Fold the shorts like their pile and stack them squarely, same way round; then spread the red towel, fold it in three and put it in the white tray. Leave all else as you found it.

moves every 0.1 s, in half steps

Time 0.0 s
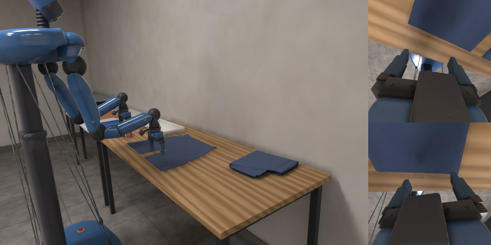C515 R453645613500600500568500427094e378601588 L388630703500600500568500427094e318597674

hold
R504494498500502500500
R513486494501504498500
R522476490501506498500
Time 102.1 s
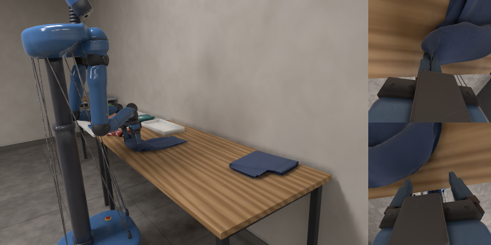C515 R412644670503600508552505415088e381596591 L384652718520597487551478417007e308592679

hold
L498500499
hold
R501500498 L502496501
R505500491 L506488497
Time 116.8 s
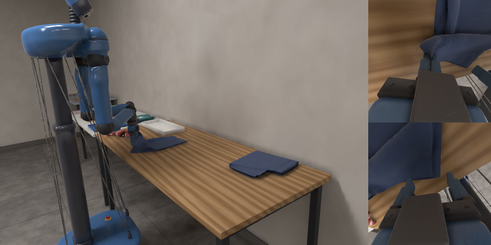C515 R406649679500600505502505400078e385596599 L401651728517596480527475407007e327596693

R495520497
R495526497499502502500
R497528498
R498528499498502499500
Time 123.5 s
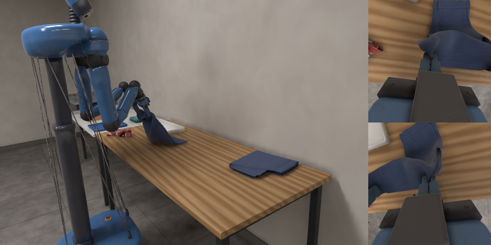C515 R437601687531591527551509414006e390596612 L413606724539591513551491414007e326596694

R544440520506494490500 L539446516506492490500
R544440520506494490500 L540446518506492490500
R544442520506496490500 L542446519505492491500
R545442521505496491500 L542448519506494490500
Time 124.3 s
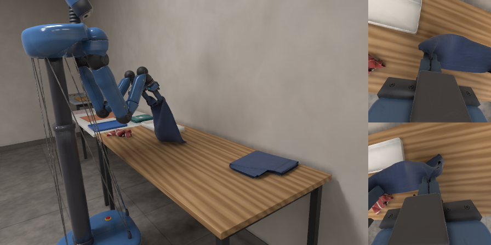C515 R457576697541583537556508418006e404590632 L432583732550583525556491418007e351594702

R546444524505500491500 L544450523507498492500
R544448523507500492500 L542452524507498492500
R541454521507500492500 L540456523505498491500
R535458520504500493500 L536462521504498493500
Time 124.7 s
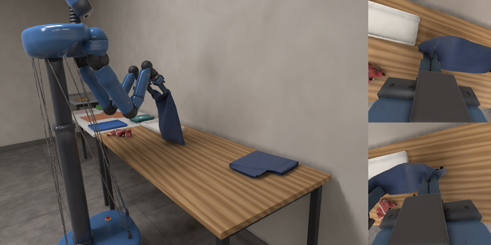C515 R466566701545580540557508418006e412584640 L440574737553580528557491418007e363590706

R531462518504500493500 L531466518503498495500
R526468515504500493500 L526470515503498495500
R521474512503500495500 L523474513505498496500
R516478512 L517480510
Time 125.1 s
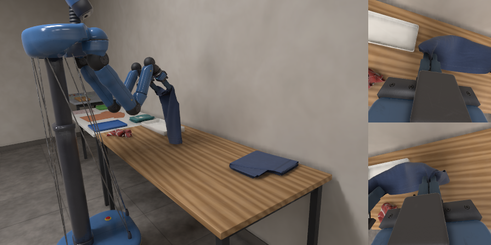C515 R472559705548577541557508418006e417580645 L447567741556577531557491419007e370587708

R511484509504500498500 L513486505502500497500
R505490503 L507492504
hold
hold
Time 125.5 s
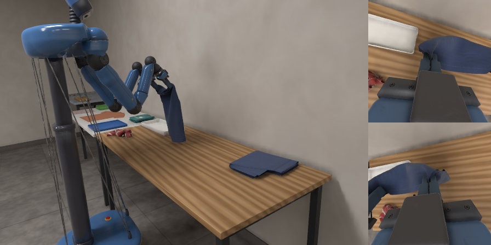C515 R474557706549576542557509419006e418579646 L449565742557576531557491418007e372586709

hold
hold
hold
hold
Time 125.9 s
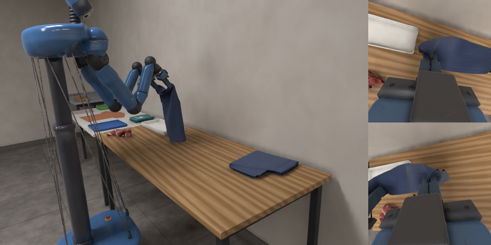C515 R474557706549576542557509418006e418579646 L449565742557576531557491418007e371586709

L498498499
hold
hold
hold
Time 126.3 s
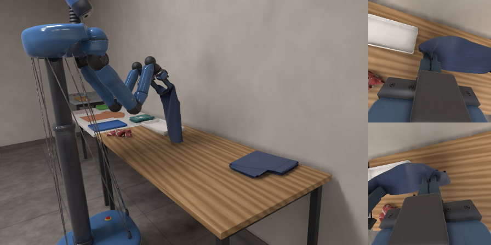C515 R474557706549576542557509418006e418579646 L449565742557576531557491418007e372586709

hold
hold
hold
hold
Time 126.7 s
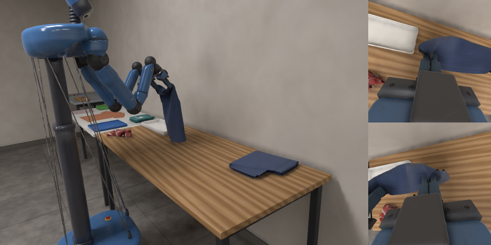C515 R474557706549576542557509418006e418579646 L449565742557576531557491418007e372586709

hold
hold
hold
hold
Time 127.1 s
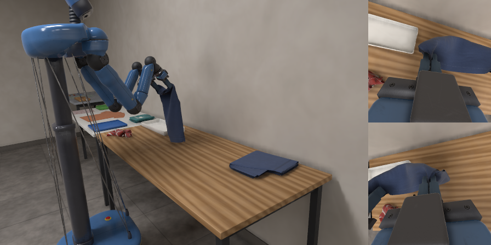C515 R474557706549576542557509418006e418579646 L449565742557576531557491418007e372586709

hold
hold
B495499500
B485498501
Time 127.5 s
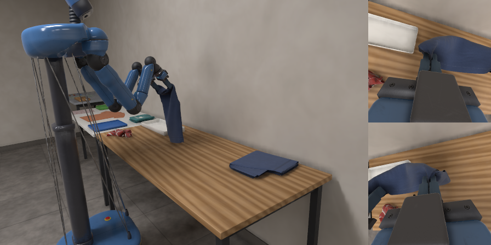C515 R473558706549576542557509418006e417579645 L448566741557576531557491418007e371586708

B474496502
B464494502
R487490490 B456493503
B449492503
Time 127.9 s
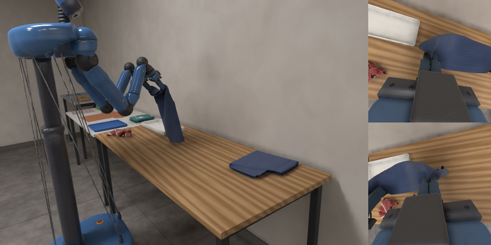C515 R459558696548576543558509419006e406579636 L434566731556576532558491419007e359586699

L494496494 B443491503
B439490504
B437490505
B436490504
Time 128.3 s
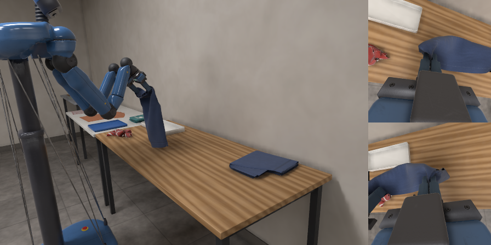C515 R437558679548576543559509420006e385579620 L411566714556576532559491420007e337586682

B437490504
B439490504
B443490504
B448491503
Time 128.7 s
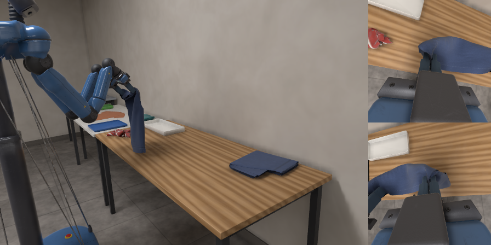C515 R414557662548576544560509420006e363579602 L388565697556576533560491420007e315586664

B456493502
B464495502
B473496502
B483497501
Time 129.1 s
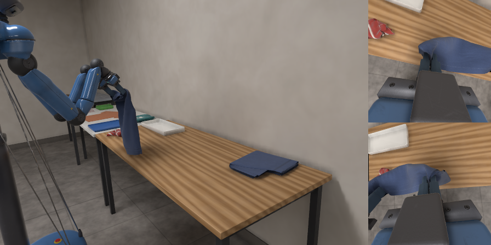C515 R402557653547576544560509421006e350579591 L376565687556576534560491421007e302586653

B493499500
hold
hold
hold
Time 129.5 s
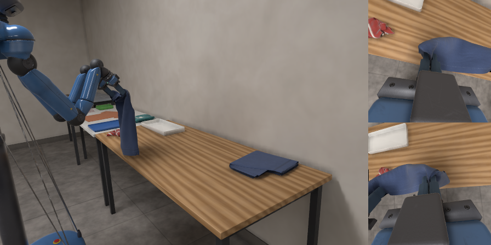C515 R403558653547576544560509421006e349579590 L377566688555576533560491421007e300586652

hold
hold
B500500500
hold
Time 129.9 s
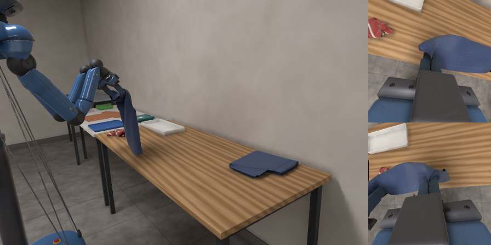C515 R402557653547576544560509421006e349579590 L376565687556576534560491421007e300586652

hold
hold
R500500500
hold
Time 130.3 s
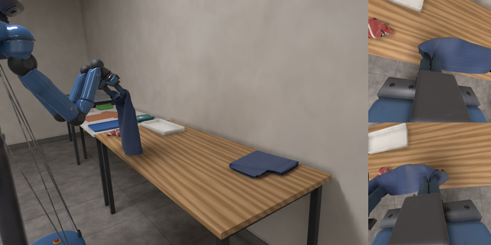C515 R403558653547576544560509421006e349579590 L377566688556576533560491421007e300586652

hold
hold
hold
hold
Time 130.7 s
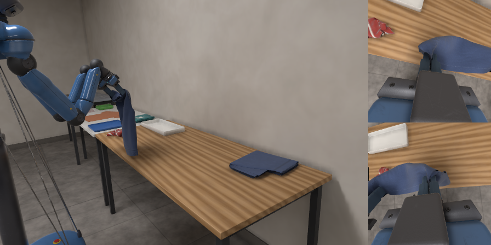C515 R403558653547576544560509421006e349579590 L376565687556576533560491421007e300586652

hold
hold
hold
hold
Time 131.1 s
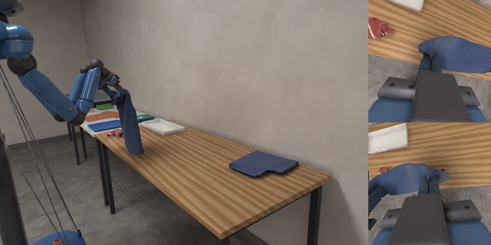C515 R403558653547576544560509421006e349579590 L376565688556576533560491421007e300586652

hold
hold
hold
hold
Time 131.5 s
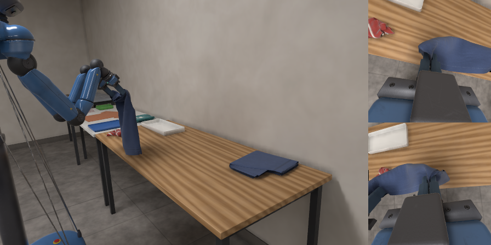C515 R403558653547576544560509421006e349579590 L376565688556576533560491421007e300586652

hold
hold
hold
hold
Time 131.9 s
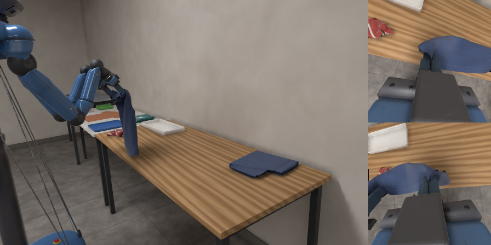C515 R403558653547576544560509421006e349579590 L376565688556576533560491421007e300586652

hold
hold
hold
hold
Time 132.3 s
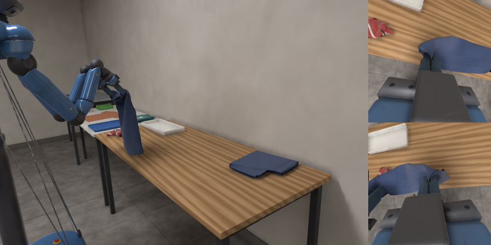C515 R403558653547576544560509421006e349579590 L376565688556576533560491421007e300586652

hold
hold
hold
hold
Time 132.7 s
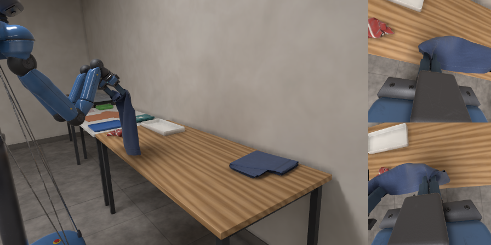C515 R403558653547576544560509421006e349579590 L376565688556576533560491421007e300586652

hold
hold
hold
hold
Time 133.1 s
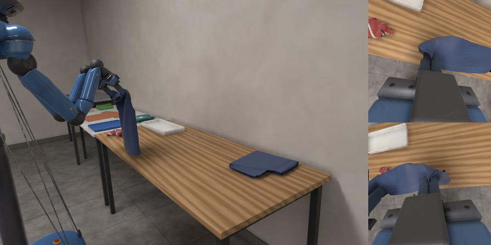C515 R403558653547576544560509421006e349579590 L376565688556576533560491421007e300586652

hold
hold
hold
hold
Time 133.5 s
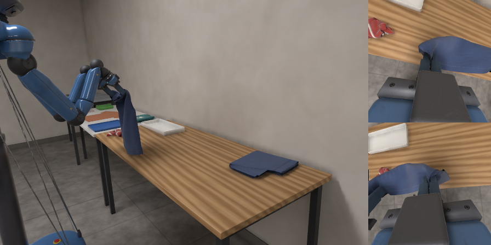C515 R403558653547576544560509421006e349579590 L376565688556576533560491421007e300586652

hold
hold
hold
hold
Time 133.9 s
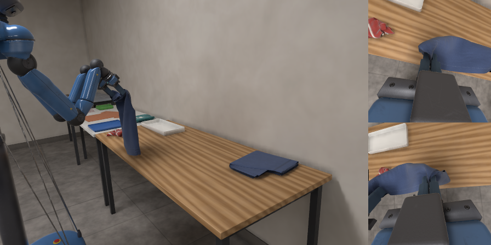C515 R403558653547576544560509421006e349579590 L376565688556576533560491421007e300586652

hold
hold
hold
hold
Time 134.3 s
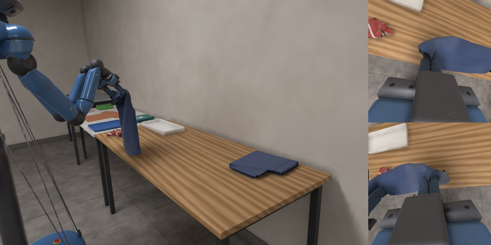C515 R403558653547576544560509421006e349579590 L376565688556576533560491421007e300586652

hold
hold
hold
hold
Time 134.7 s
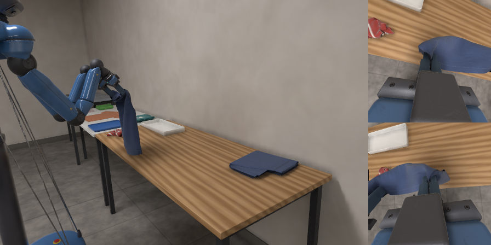C515 R403558653547576544560509421006e349579590 L376565688556576533560491421007e300586652

hold
hold
hold
hold
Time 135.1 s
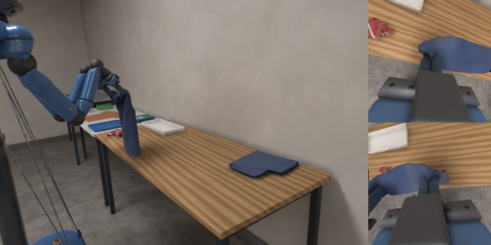C515 R403558653547576544560509421006e349579590 L376565688556576533560491421007e300586652

hold
hold
R501504494500502500500 L505506496499502502500
R504512489499504502500 L510512490499504502500
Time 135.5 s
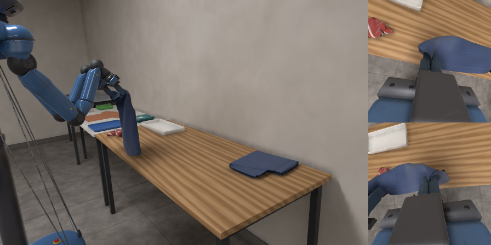C515 R403559652547577543560509420006e349579590 L377567687555577532559491420007e301586652

R510522483498504503500 L517520487498506503500
R513530477498506503500 L522526485497508505500
R514536476497508505500 L528530488496510507500
R515538478497508505500 L528532491496510507500
